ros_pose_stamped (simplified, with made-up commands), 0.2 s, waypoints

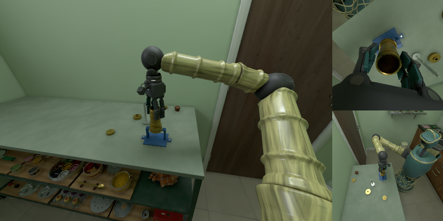R 588 -129 166, 0 1 -100, 96 29 0, 59. Base. Head -19 28. Camera 137 -30 421, 84 -28 -47, -32 -95 0
pose: {position: {x: 0.5878, y: -0.1293, z: 0.1659}, orientation: {x: -0.597, y: -0.802, z: -0.003, w: 0.001}}
gripper: {position: 0.0592}
base: {forward: 0.0000, left: 0.0000, turn_left: 0.000}
head: {pan: -0.327, tilt: 0.488}

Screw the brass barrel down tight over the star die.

pose: {position: {x: 0.5875, y: -0.1283, z: 0.1658}, orientation: {x: -0.506, y: -0.863, z: -0.003, w: 0.001}}
gripper: {position: 0.0392}
head: {pan: -0.325, tilt: 0.488}
